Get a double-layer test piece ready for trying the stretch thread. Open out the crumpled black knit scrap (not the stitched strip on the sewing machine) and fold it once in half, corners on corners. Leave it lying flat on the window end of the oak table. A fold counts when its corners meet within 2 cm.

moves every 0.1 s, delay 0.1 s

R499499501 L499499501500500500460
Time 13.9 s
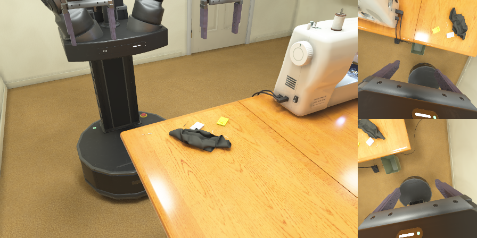C535 R435575466500600500409500458110e374484521 L535578488500600500409500458110e502489563

L499501498499499499460
R497499502 L498503492499497499460
R494500504 L496507483498494498500
R492500505 L493511472496491496460
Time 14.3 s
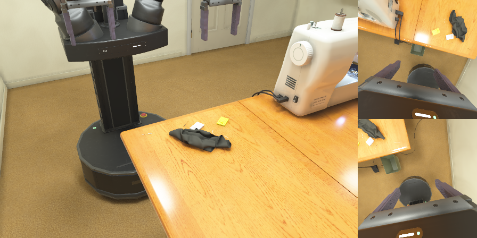C535 R434575467500600500409500458110e374484521 L535579485501600499411500455101e502489562

R490499506 L491514464494488495460
R489499506 L490517460494487494460
R489500506 L490517458494486494460
R489500506 L490517458493486494460
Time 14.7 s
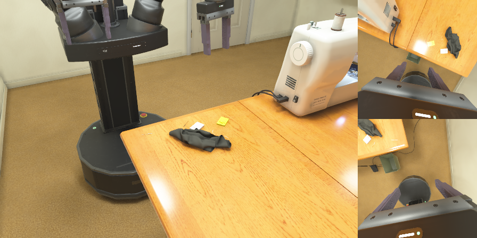C535 R430575469500600500409500458110e370484524 L531586469510599493420503439065e498493552

R489499507 L490517458493486494465
R489499507 L491517458493486494500
R489500507 L491517458493487494500
R489499506 L491518459493487494500
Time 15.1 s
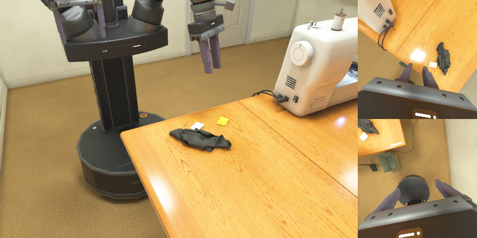C535 R425575472500600500409500458110e367484528 L527594449521597487436503423029e491500537

R490499506 L491520461494489495500
R490499507 L491521463495491496500
R490499507 L493522466496493497500
R490499506 L494522469497494497500
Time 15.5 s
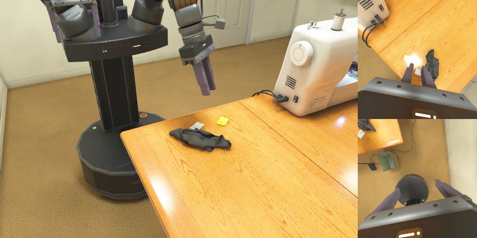C535 R421575474500600500409500458110e363484532 L523604432530594484449501414025e484515524

R492500506 L495519475497496498500
R495499504 L496513484498497499500
R498499503 L498506492
L500502497499500499500
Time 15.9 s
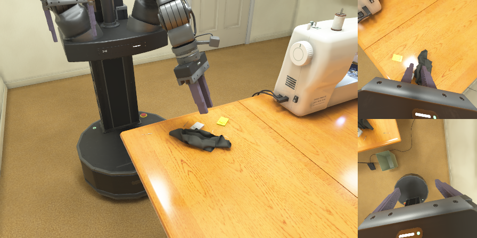C535 R417575476500600500409500458110e361484535 L520611422533593484455500411025e482533515

hold
hold
R500499501
hold
hold
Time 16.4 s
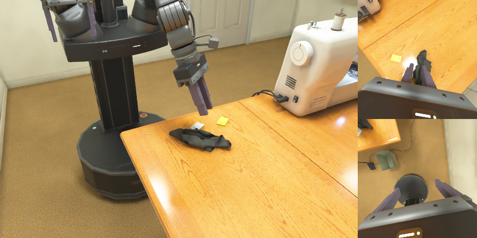C535 R417575476500600500409500458110e361484535 L520612422534593483455500411025e482533515

R500498502 L501498502
hold
hold
L500499502
hold
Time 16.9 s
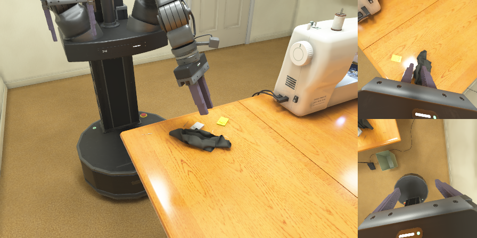C535 R417574476500600500409500458110e361484535 L521611422534593483455500411025e482532515

L500500501
L500504501500500501500
L499511501
L497519501500500501500
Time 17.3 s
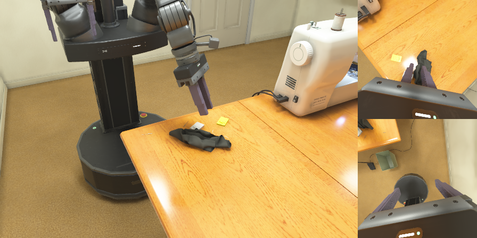C535 R417574476500600500409500458110e361484535 L521613422533593483455500411025e482533515

L496525500500501502500
L497526500500501502500
L498524501500500502500
L499521501
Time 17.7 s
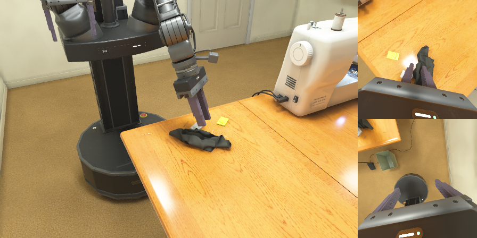C535 R417575476500600500409500458110e361484535 L519624422531594484454499411025e483539513

L500517501500500500500
L500512501
L500507501
hold
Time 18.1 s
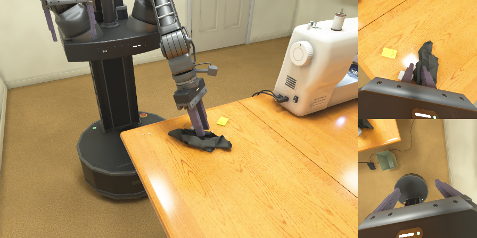C535 R417575476500600500409500458110e361484535 L519631422530594484454500411025e483543512

hold
L501499501500500500475
hold
hold
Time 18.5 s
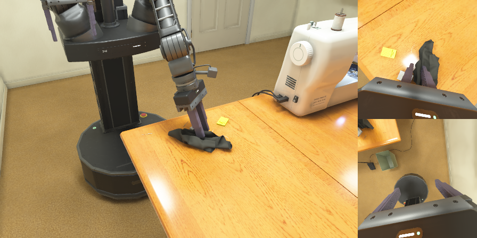C535 R417574476500600500409500458110e361484535 L519632422530594484454500411025e483544512

hold
hold
hold
hold
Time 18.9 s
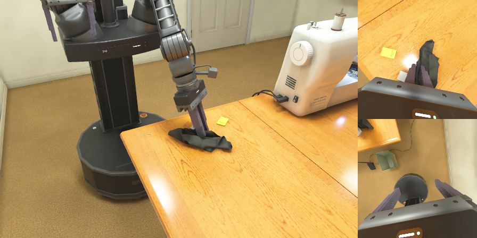C535 R417575476500600500409500458110e361484535 L519632422530594484454500411010e483544512

hold
hold
hold
L500494501
L499489500
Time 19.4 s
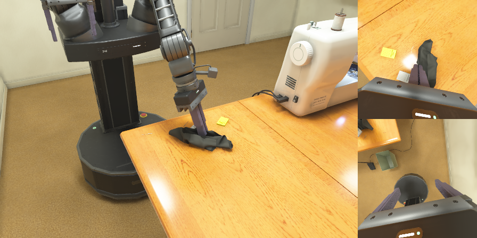C535 R417575476500600500409500458110e361484535 L519631422530594484454500411002e483543512

L498481498499501499500
L497473495498503498500
L495465491497505496500
L493461488496506493500
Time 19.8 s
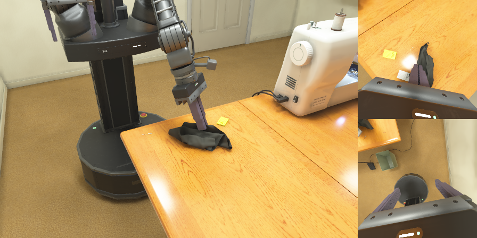C535 R417575476500600500409500458110e361484535 L518622419532593481451499413002e481537514

L491458485495508492500
L490456484495509491500
L490455483494510491500
L489454482493511493500
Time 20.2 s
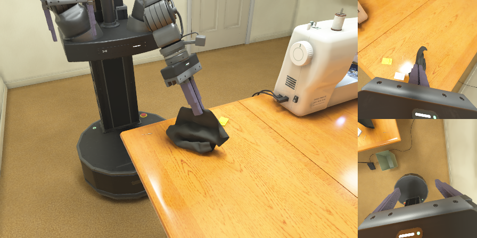C535 R417575476500600500409500458110e361484535 L514603412540586470440499420002e475528516

L489453482494512493500
L488453481494513493500
L487455481493513494500
L486459480492513494500
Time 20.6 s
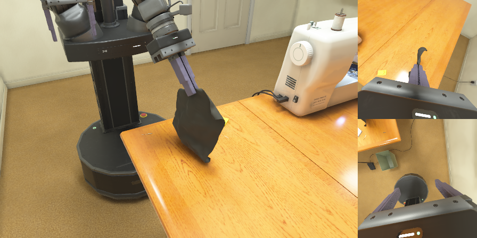C535 R417575476500600500409500458110e361484535 L509585404542580456428499431002e473523519

L484470478492513494500
L482482475491513494500
L480493472490513495500
L479500471490513495500
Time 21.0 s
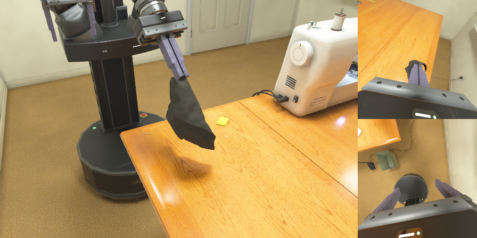C535 R417575476500600500409500458110e361484535 L501571392537568437414499449002e471521520

L480502471490513495500
L481502474490513496500
L486501481492509497500
L491501489495506498500
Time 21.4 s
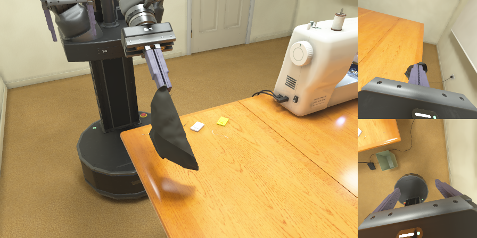C535 R417575476500600500409500458110e361484535 L492572381529557423407499464002e470525518

L496500495
L499499500499501500500
hold
hold
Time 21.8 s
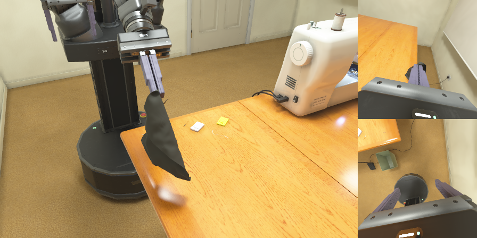C535 R417575476500600500409500458110e361484535 L490573377526553419405500469002e470527517

hold
hold
hold
hold
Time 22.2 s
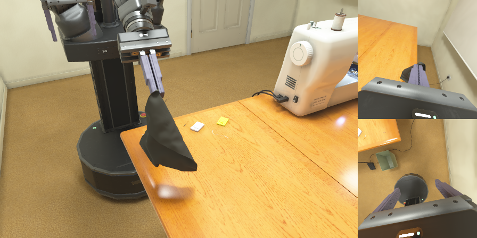C535 R417575476500600500409500458110e361484535 L490573378526553419405500469002e470527517

hold
hold
hold
hold
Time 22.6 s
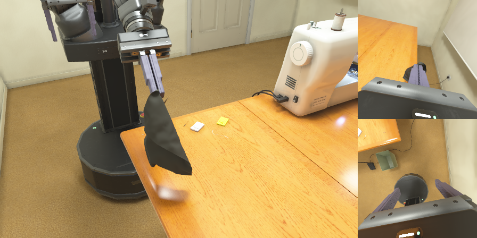C535 R417575476500600500409500458110e361484535 L490573378526553419405500469002e470527517

hold
hold
hold
L501500501
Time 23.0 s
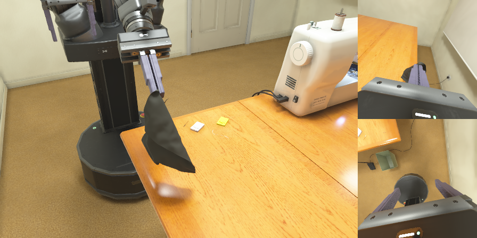C535 R417575476500600500409500458110e361484535 L490573378526553419405500469002e470527517

L503504501
L506511502
L511520502501499500500
L516527502501498500500
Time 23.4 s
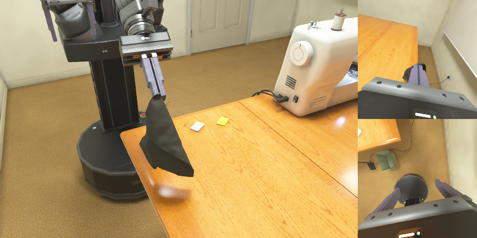C535 R417575476500600500409500458110e361484535 L492576378526553419405500469002e470529516

L519532503501498501500
L520532504501498501500
L521532506502498501500
L523531508502498500500
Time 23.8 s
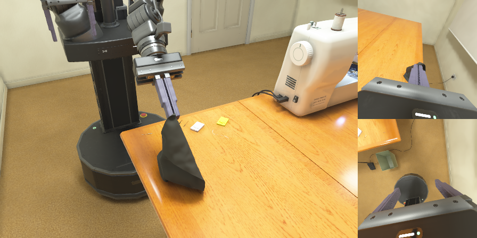C535 R417575476500600500409500458110e361484535 L500591378528555422406499466002e473535514

L524531509503498501500
L524530508503498501500
L525529509503498501500
L526527510502498501500
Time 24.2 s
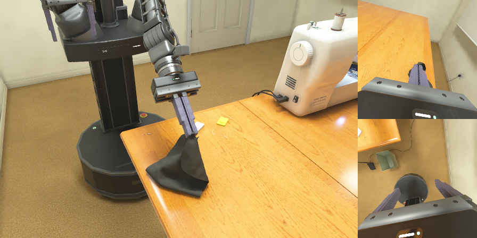C535 R417575476500600500409500458110e361484535 L511605381530559425407500463002e478541513

L528522511502498501500
L531520513503498501500
L533518515503498502500
L533515515503497502500
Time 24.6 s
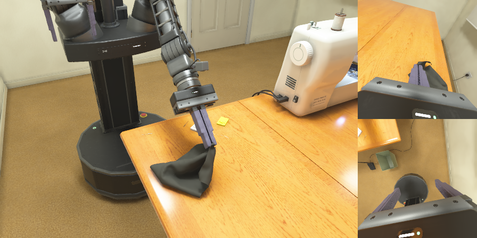C535 R417575476500600500409500458110e361484535 L524616386531563429408500460002e486544513

L533513516503498501500
L534510517502498501500
L535506518502498501500
L535502519502499501500
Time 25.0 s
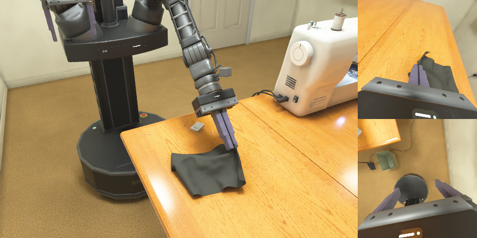C535 R417575476500600500409500458110e361484535 L537621392532566432410500457002e493544514

L535501519502499501500
L535500519502499501500
L534499519502499501500
L534500519502499501500
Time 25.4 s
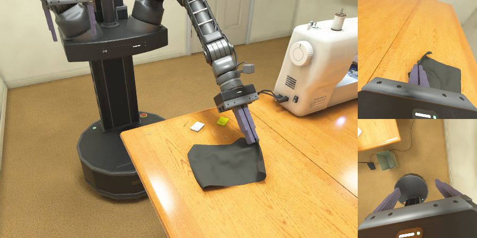C535 R417574476500600500409500458110e361484535 L553622400533568435411500455002e503543518

L532501518
L529503516501499501500
L520505510
L512508505
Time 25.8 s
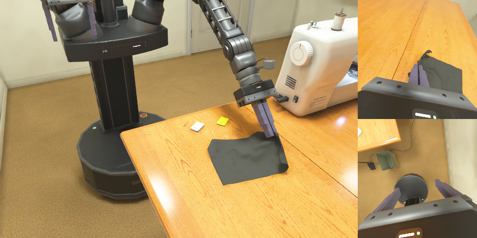C535 R417574476500600500409500458110e361484535 L567623407532570437411500454002e513543522

L505508502499500499500
L501506501499500499525
L500502500
hold
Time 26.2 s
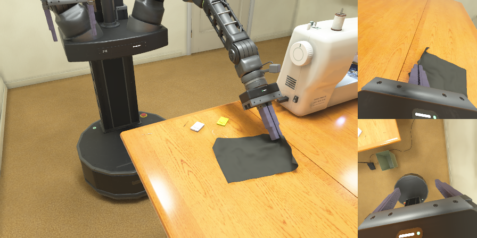C535 R417574476500600500409500458110e361484535 L571627408533570436411500454002e515547523

hold
hold
hold
hold
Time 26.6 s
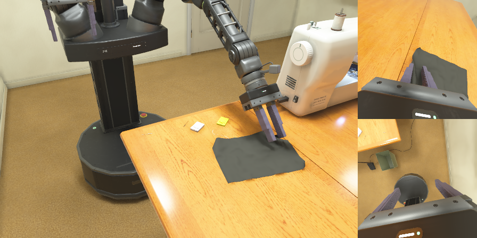C535 R417574476500600500409500458110e361484535 L571627408533570436411500454027e514547523

hold
hold
hold
L498499501
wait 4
L500494501
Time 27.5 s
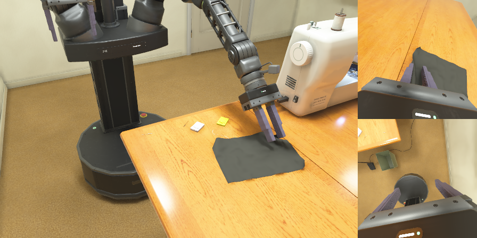C535 R417574476500600500409500458110e361484535 L570627408533570436411500454027e514547522

L500489501
L498482501500499500500
L496478502500497500500
L492478502501494501500
